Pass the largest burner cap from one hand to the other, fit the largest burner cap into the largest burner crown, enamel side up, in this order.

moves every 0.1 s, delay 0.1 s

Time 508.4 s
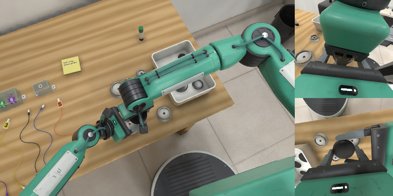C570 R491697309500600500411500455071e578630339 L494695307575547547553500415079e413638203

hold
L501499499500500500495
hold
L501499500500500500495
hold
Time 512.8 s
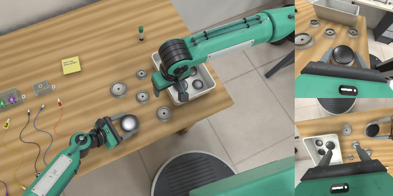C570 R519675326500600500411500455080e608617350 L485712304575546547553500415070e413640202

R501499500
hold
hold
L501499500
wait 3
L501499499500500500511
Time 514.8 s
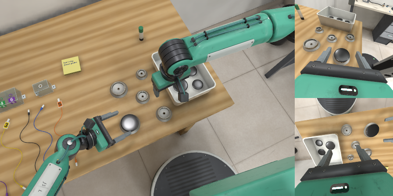C570 R519675326500600500411500455080e608617350 L477694299575547547553501415081e417637186

L492485494
L496490496
L499494498
L500497499
hold
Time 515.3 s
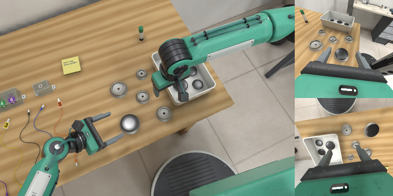C570 R519675326500600500411500455080e608617350 L474688296575547547553500415081e418636182

hold
hold
hold
hold
hold
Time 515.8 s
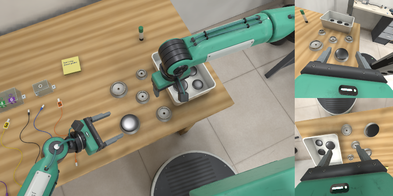C570 R519675326500600500411500455080e608617350 L473688296575547547553500415081e418636182

hold
hold
hold
hold
hold
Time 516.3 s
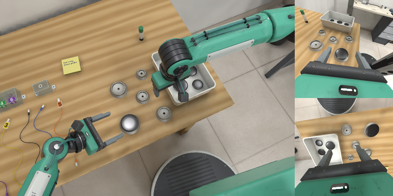C570 R519675326500600500411500455080e608617350 L474688296575547547553500415081e418636182

done
